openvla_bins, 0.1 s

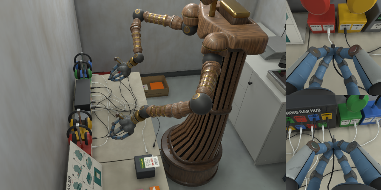R -247 -139 2066, -76 52 39, 43 -4 90, 7, tips 0 -13 180, 12 0 180, 1 14 180, -14 -1 180. L -196 259 1672, -76 56 33, -54 -83 16, 5, tips 0 12 177, 9 0 177, 3 -12 178, -12 3 179. Base. Camera 1381, 1 -77 -63

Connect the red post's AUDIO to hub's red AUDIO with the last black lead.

125 140 117 128 124 127 1 128 128 128 128 128 128 127 128 127 128 128 128 125 137 123 126 125 130 0 128 128 128 128 128 128 128 128 128 128 128 128 128 128 128
